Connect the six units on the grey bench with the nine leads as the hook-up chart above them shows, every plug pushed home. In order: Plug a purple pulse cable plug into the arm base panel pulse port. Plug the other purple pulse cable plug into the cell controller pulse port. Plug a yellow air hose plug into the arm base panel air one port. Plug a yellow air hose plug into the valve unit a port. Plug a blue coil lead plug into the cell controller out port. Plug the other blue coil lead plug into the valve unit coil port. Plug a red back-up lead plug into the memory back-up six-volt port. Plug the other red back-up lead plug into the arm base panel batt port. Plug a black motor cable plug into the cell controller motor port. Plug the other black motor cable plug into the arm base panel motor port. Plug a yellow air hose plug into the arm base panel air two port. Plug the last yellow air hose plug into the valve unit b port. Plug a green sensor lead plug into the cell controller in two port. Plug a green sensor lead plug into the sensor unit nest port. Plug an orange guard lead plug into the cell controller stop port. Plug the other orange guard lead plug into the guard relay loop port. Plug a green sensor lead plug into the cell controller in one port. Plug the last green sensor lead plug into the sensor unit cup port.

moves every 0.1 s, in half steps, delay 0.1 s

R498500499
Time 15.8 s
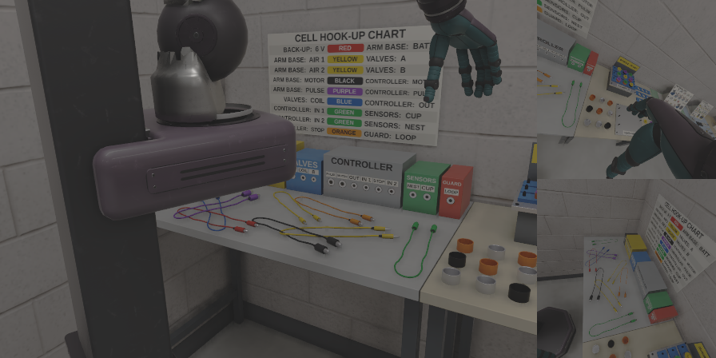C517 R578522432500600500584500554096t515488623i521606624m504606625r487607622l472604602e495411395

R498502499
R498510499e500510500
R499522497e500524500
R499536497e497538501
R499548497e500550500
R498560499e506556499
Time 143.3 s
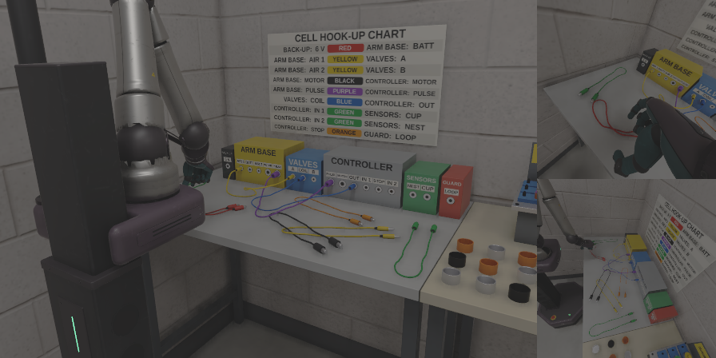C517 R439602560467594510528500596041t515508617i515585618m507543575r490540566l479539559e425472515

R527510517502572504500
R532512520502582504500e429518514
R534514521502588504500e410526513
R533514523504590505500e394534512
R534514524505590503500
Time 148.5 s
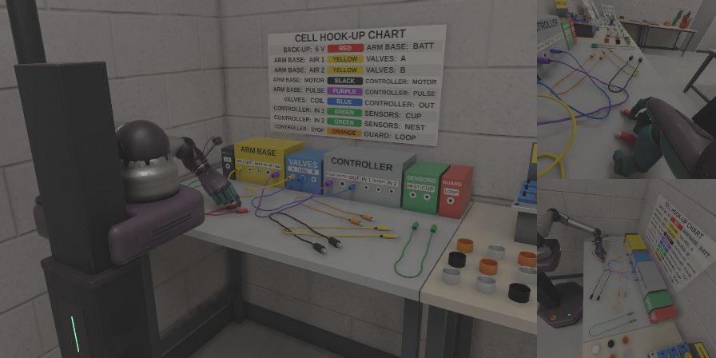C517 R470622582542588524551500414041t515508617i515585618m507543575r490540566l479539559e369553536

R498456499t501512489
R487458498t501511491i501490491
R478482497t501508495i501493497
R478514497t500504499
R485536497t500502500i500495500e496526495
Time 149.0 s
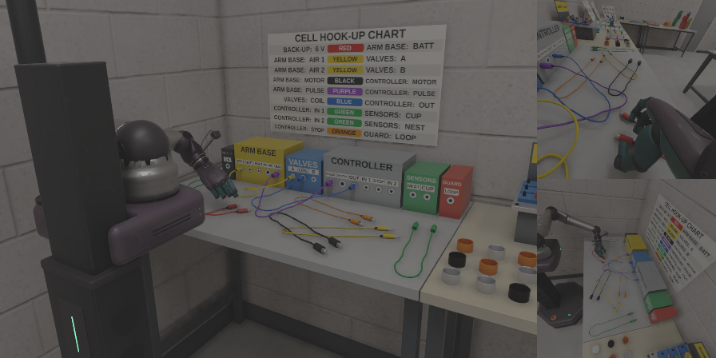C517 R468616582542588525551500414020t517522606i517571608m507543575r490540566l479539559e367550535

R492536497i500497500e496530495
Rt501502500e498524496
Rt501503500
Rt500501500i500499500
Rt500504498i501495498m500500498r500500498l500500499
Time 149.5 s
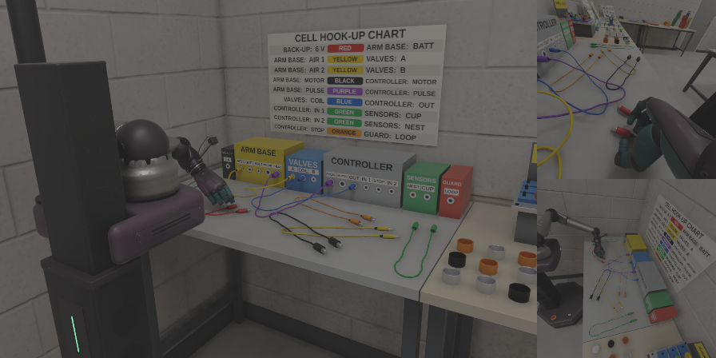C517 R467621582542588524551500414015t517525607i517567608m507543575r490540566l479539559e367554534

Rt500501499i500498499m500500499r500500499l500499500
Rt501505498i501496498m500500498r500500498l500500498
Rt500500501i499503501m500501501r500500501l500500501
hold
hold
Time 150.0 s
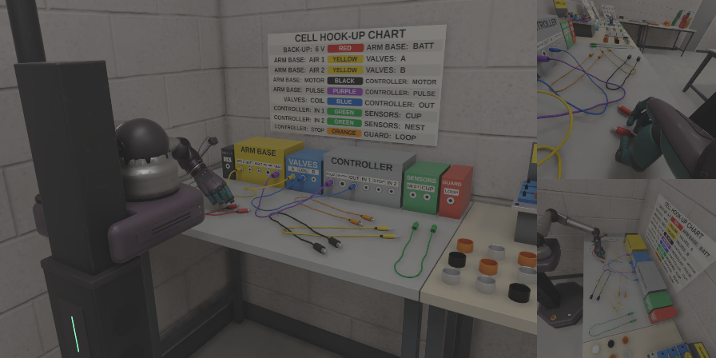C517 R467622582542588524551500414011t517528605i518564607m507543573r490540565l479539559e367554534

R505512493500502500500
R510526490t500505500i500496500
R510538490
R506538492i500495500
R502526494i500495500
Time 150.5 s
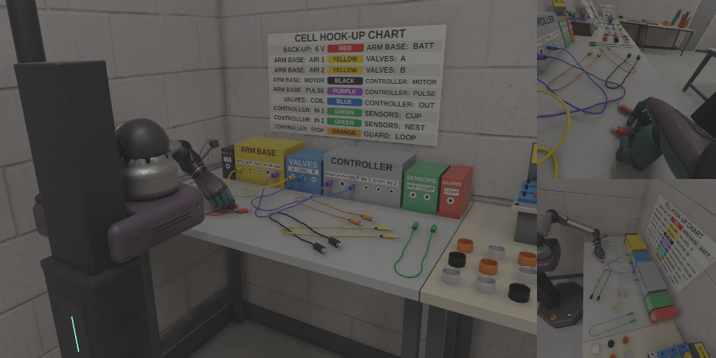C517 R468626581542588524550500413007t517531606i518563607m507544574r490540566l479539560e368557535

Rt500501500i500495500
R501504498t500501500i500495500
R501502498i500501500
Rt500501499i500498499m500500499r500500499l500500499
Rt501504497i501496497m500500497r500500497l501500497
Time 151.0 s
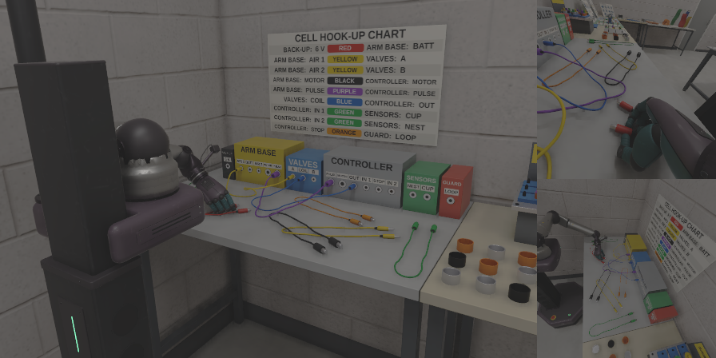C517 R468628581542588524550500413004t517533606i518559608m507544574r490540566l479539560e368558535

Rt501507496i502491496
Rt501507497m500500497r500500497
Rm500500497r500500497l501500497
Rm500500497
Rm500500497r500500497
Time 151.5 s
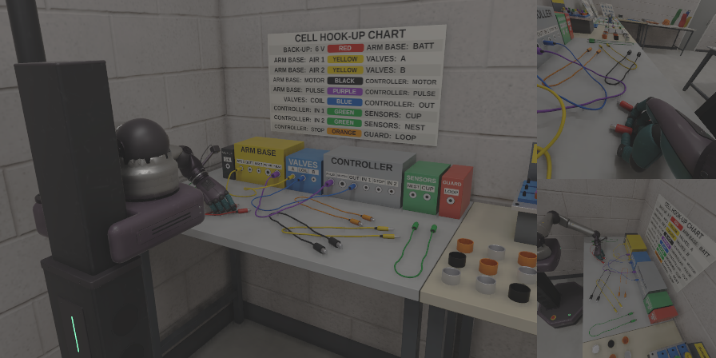C517 R468628581542588524550500413002t518534605i519558607m507544570r490540562l479539556e368558535

Rm500500497r500500497l500500498
R499486497t501511495i502488494m500500497
R501464498t502517490i503483489m500500497r500501498l500501498
R501434503502494501500t502518490i502482489m500500497
R502408511505486503500t503519489i501481488r500501498
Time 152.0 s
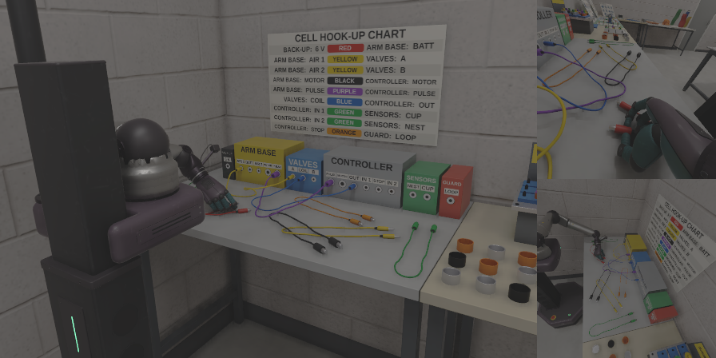C517 R468626581542588524550500413002t517534606i521558608m507544565r490540558l479540553e368555535

R505392528507476505500m500501498r499501499l500501499
R507388549507468507500i504482488r499501499e497420493
R511404576509462508500e513426506
R513430604508460510500e532446527
R515456622508460510500t503519489r500501499l500501499
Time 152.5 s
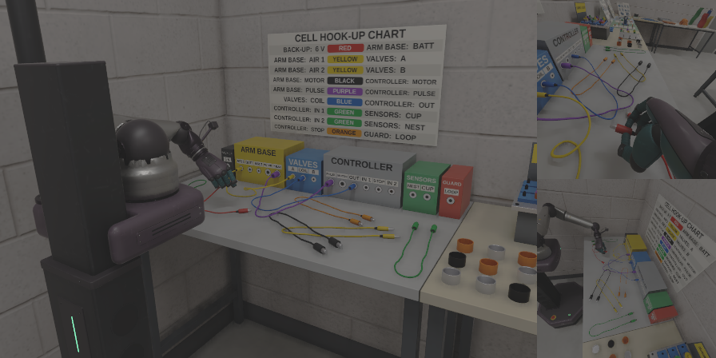C517 R468607590532588534565506424002t517534606i518557608m507545563r490541557l479541552e368540535

R515474632508462510500
R513480621506466509500
R510480597505472506500
R508480566504480505500
hold
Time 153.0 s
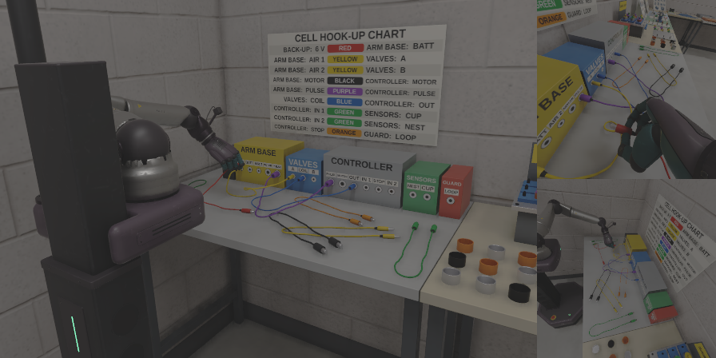C517 R470601614518588543580512441002t517534606i518557608m507545563r490542556l478542551e378535543

R503494514
R501498503
hold
hold
hold
Re512470501
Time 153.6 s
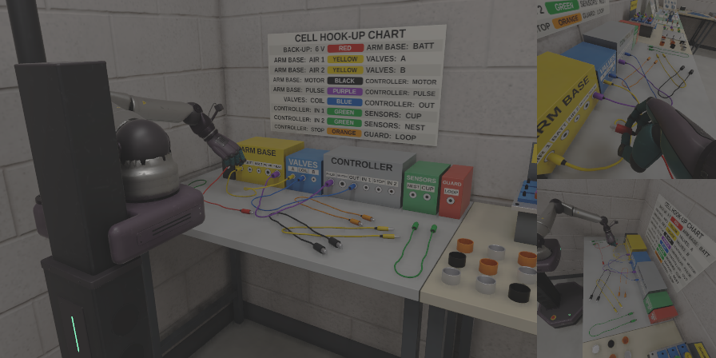C517 R470600617515588545582514444002t517534606i518557608m507545563r490542556l478542551e379534544

Re528438502
Re542410500
Re550404498
Re557408498
Re562414499
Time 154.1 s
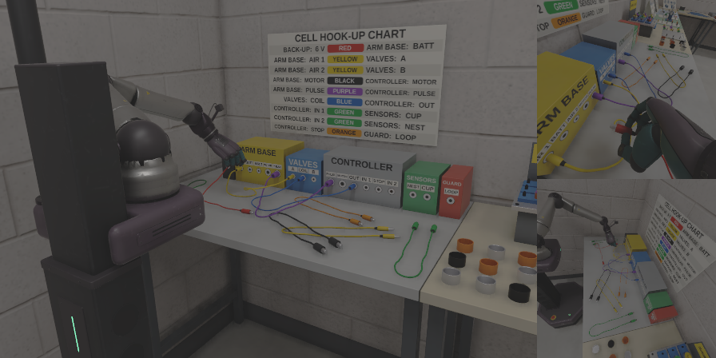C517 R471600617515588544582514444002t517534606i518557608m507545563r490542556l478542551e387519544

Re566422500
Re569428499
Re573434497
Re577440498
Re580446497
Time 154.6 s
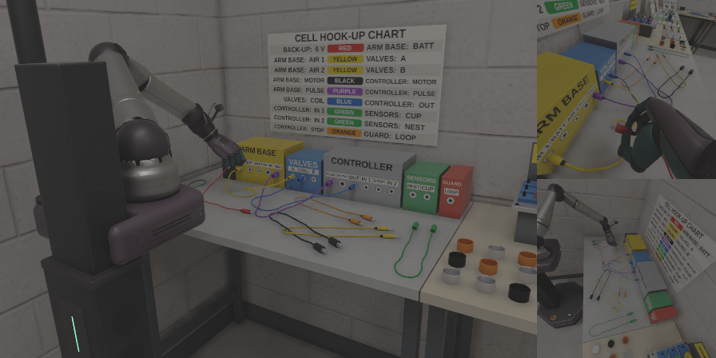C517 R471600617515588544582514444002t517534606i518557608m507545563r490542556l478542551e400505544

Re583452497
Re584458498
Re587462497
Re590468497
Re594474497
